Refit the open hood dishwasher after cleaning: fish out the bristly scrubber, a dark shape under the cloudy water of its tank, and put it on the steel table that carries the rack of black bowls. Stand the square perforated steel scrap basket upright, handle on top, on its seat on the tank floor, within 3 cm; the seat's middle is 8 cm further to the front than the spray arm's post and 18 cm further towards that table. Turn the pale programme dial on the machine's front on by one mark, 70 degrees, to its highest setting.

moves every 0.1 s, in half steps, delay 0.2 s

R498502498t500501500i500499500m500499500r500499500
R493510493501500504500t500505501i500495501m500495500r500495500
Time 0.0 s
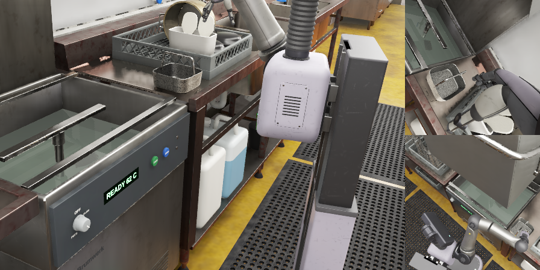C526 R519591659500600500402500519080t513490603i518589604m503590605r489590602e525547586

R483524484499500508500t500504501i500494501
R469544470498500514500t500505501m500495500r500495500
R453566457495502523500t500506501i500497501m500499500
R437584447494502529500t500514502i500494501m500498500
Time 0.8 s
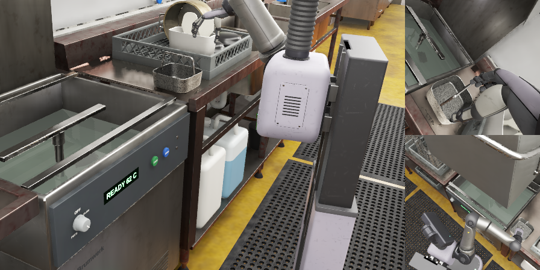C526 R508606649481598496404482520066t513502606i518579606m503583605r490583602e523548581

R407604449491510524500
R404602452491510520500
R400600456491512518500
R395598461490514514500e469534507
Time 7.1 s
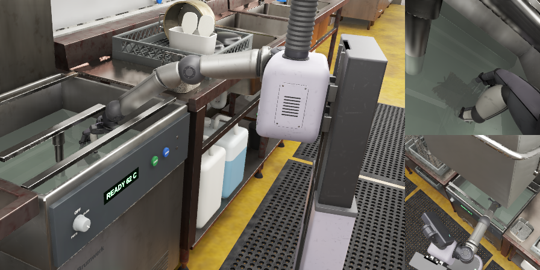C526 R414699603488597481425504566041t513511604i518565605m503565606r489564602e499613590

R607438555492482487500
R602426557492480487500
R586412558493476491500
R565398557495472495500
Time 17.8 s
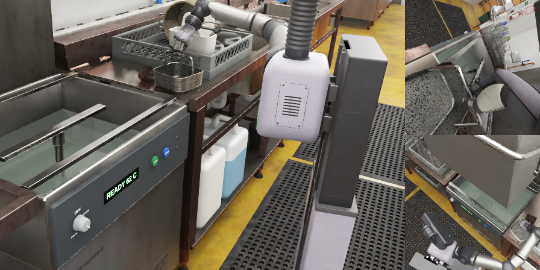C526 R485625661473596505455492411000t514534603i518542604m503541605r490542602e569595646

R425426449500496500500
R409436431
R405462409500496500500
R409490394500494500500
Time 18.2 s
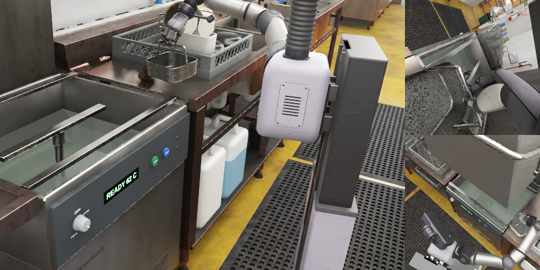C526 R477614656473596504456492411000t513534603i518542604m503541605r490543602e563588645

R416520385500494500500
R422538386500494502500
R428546396
R433548407
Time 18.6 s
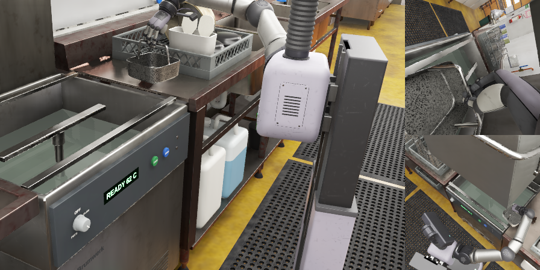C526 R462612639474596504459492409000t513534603i518542604m503541605r490542601e553580642

R440542422500498500500
R448536437
R459526454
R469518466
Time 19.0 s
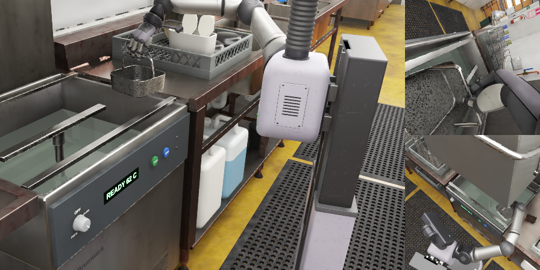C526 R452620624473596504460492409000t513534603i518542604m503541605r490542601e544578638

R481510479
hold
hold
hold
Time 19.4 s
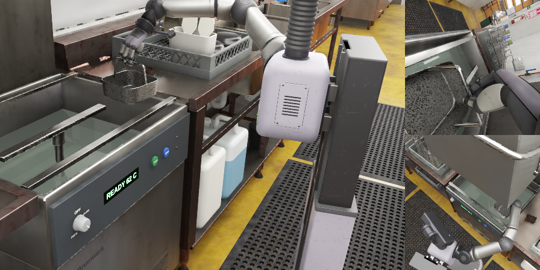C526 R447623619473596503460492408000t513534603i518542604m503541605r490542601e539578636

hold
hold
hold
R500500500
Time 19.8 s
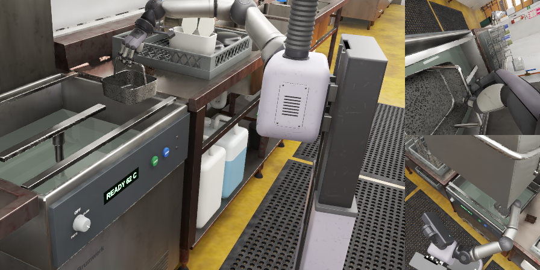C526 R447623619473596503460492409000t513534603i518542604m503541605r490542601e538578636

hold
hold
R502500498
hold
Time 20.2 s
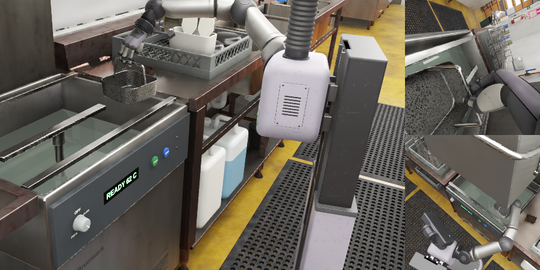C526 R447623619473596503460492409000t513534603i518542604m503541605r490542601e538578636

hold
hold
R494514489500492500500
R487530482500486500500
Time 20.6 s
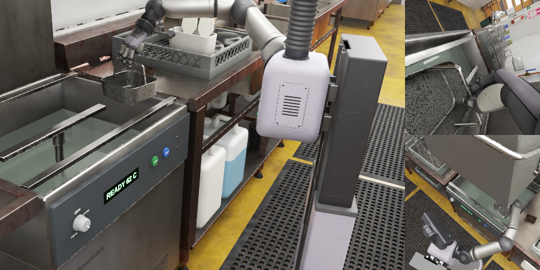C526 R447623619473596503460492409000t513534603i518542604m503541605r490542601e538578636

R482554474500476500500
R479576471498472502500
R484600464
R489618457
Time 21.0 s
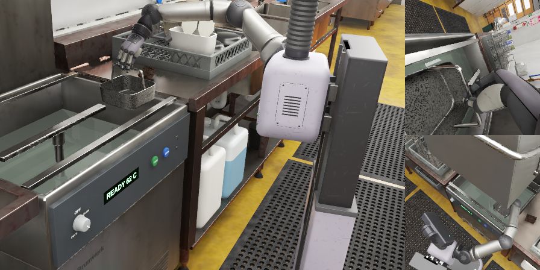C526 R444630616473596500471492405000t513534603i518542604m503541605r490543601e533581634

R491630453
R489636453500500500500e469558495
R480636463502502500500e462566488
R474632476e452572479
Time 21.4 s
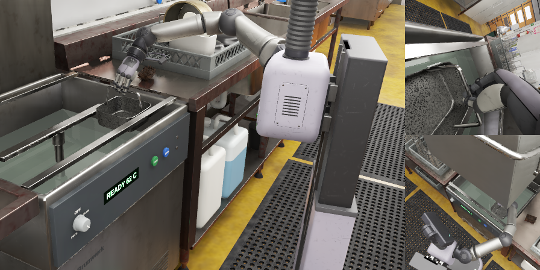C526 R443648610472596498475491404000t513534603i518542604m503541605r490543601e529587634

R467620497500504500500
R465604511
R469584521
R475568522
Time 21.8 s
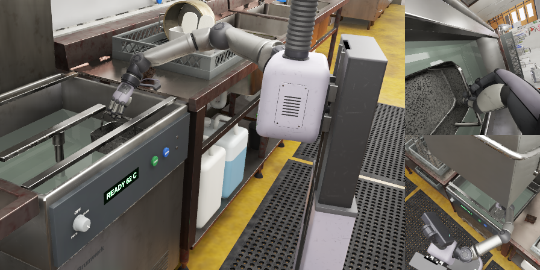C526 R438669607473596499474491404000t513534603i518542604m503541605r490543601e522598631

R484550517
R491534509
R497520505
hold
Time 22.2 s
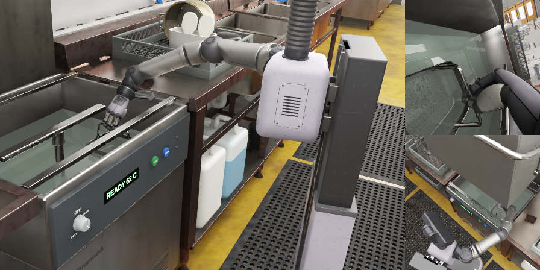C526 R434680610473596499473491404000t513534603i518542604m503541605r490543601e516608625

hold
hold
hold
R502502498t500506498i499496499m500498499r500499500
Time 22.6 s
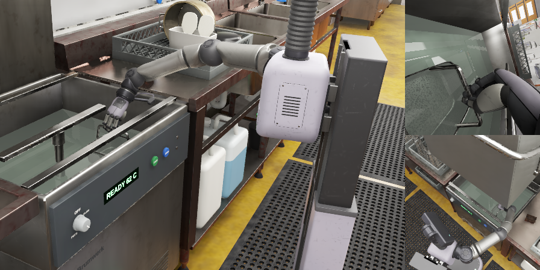C526 R434682611472596499473491404000t513534603i518542604m503541604r490542601e515610624

R500502498t500499500i500499500m500499500r500499500
Rt500499500i500501500m500502500r500502500
Rt500498500i500503500m500503500r500503500
Rt500497500i500504500m500505500r500505500
Rt500492500i500510500m500512500r500511500
Rt499483500i500518500m500517500r500514500
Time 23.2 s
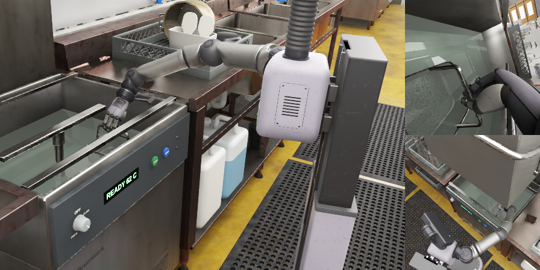C526 R434682611472596499473491404000t514531604i518544605m503543605r490545602e515611623

Rt499476501i500524501m500525501r500523501
R501492496t499480501i500522501m500518501
R501474494t500488500m500514500r500514500
R503452481499502504500r500508499
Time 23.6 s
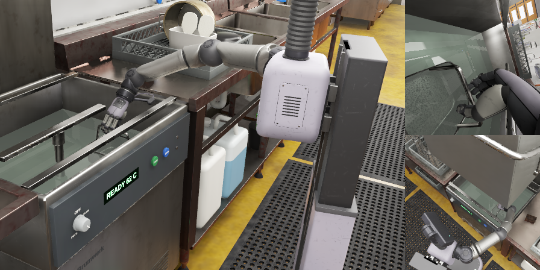C526 R434682611472596499473491404040t513512605i518565606m503565605r490564603e515611623

R507430465497502509500
R511418442494500515500r500502500
R516412421489498522500
R522414404484498529500
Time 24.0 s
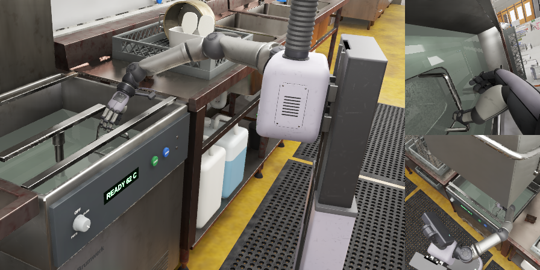C526 R434673607470595498473490404057t513505604i518574606m503574605r490575602e518605626

R526418393481498533500
R530424388477498538500
R531432384476496542500
R531440382478496542500
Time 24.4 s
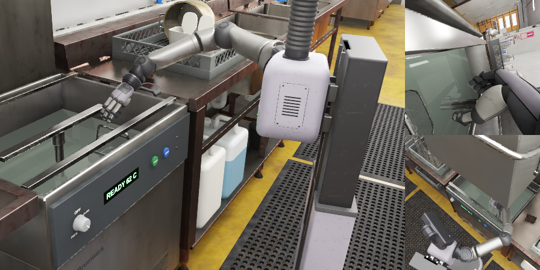C526 R437659592455589490476477406057t513504604i518575606m503575605r490575602e526598633

R530446380478498544500
R530452376482500543500
R529460372486500543500
R528468366490502540500
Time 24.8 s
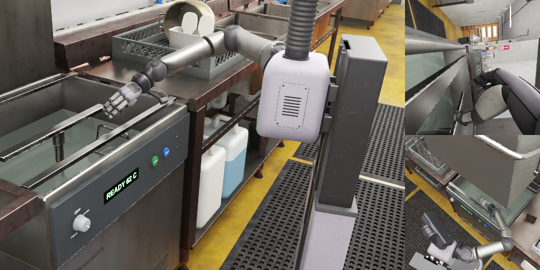C526 R442648572436573478485460409057t513504604i518575606m503575605r490575602e532601638

R526478363495506537500
R523488361499510535500
R521498357504512530500
R519506356510514527500e418534427
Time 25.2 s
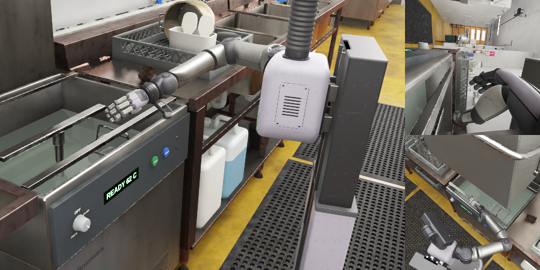C526 R446643551421556477493454412057t513504604i518575606m503575605r490575602e531612636

R515512356515518522500e407524409
R512518355521520517500e402518387
R508522355524522513500e403512367
R505526356528524508500e410508348
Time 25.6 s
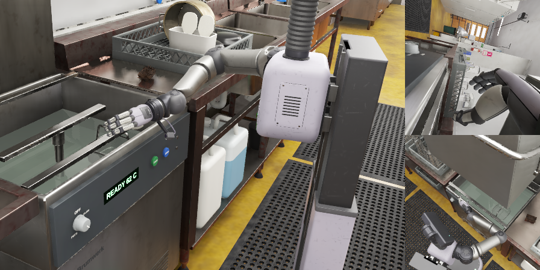C526 R449643528412545486492457410057t513504604i518575606m503575605r490575602e518618625

R499526357531528501500e422502332
R494522363534528495500e435480324
R487516376535528489500e451456325
R484510397532526483500
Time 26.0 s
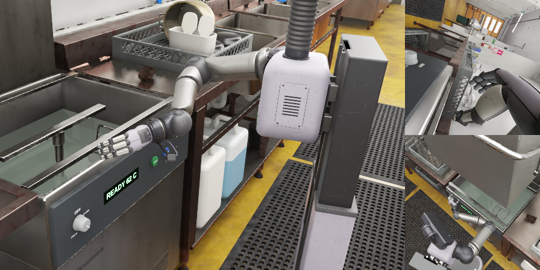C526 R449647505409542506481471406057t513504604i518575606m503575605r490575602e503620601

R482506420527524480500
R481506440523520480500
R481506456519516481500
R485510468514512484500
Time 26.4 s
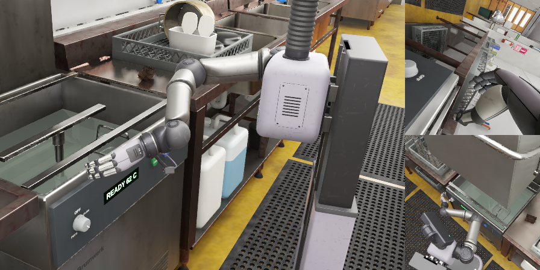C526 R447648489416547527465490407057t513504604i518575606m503575605r490575602e498614575

R489516479510508486500
R492516487
hold
hold
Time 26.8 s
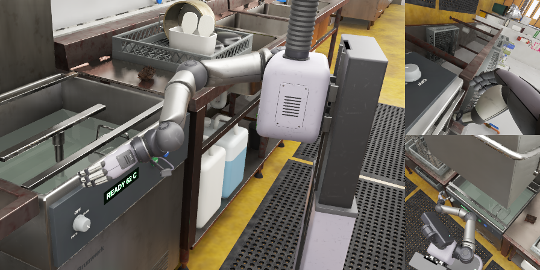C526 R445650485422551537458501409057t513504604i518575606m503575605r490575602e499612563

hold
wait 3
R498506500
hold
hold
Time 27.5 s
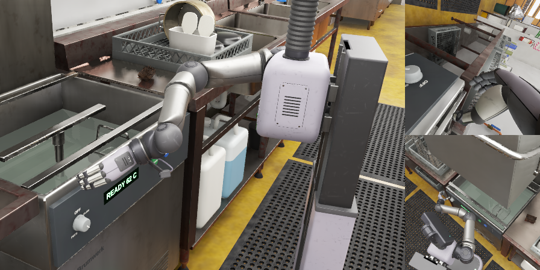C526 R444651484423552537458502409057t513504604i518575606m503575605r490575602e499612562

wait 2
R500506498
R500516498e500518500
R500530498e500534500
R498548498e500550500
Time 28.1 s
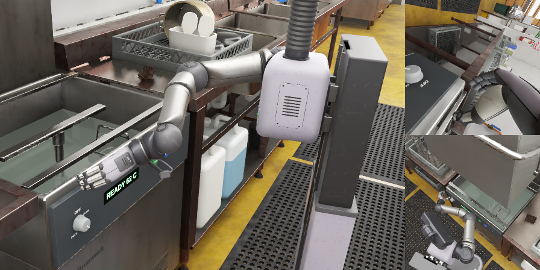C526 R444651485423552537458502409057t513504604i518575606m503575605r490575602e499612562

R498562500e500558500
R498574500e502564498
R500564498e502556498
R500556498e499548496
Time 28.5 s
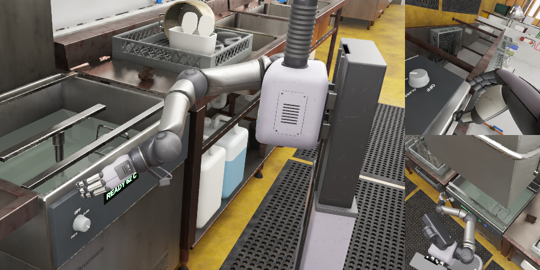C526 R444658484423552537458502409057t513504604i518575606m503575605r490575602e499619562

R500550498e500548498
R500550498e500548500
R500548498e500546500
R500548500e500546500
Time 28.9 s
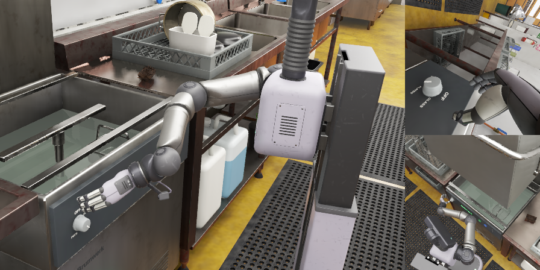C526 R444668485423552537458502409057t513504604i518575606m503575605r490575602e499628562

R500546500e498542498
R500550500e498546498
R500554498e500552500
R500550498e500552500
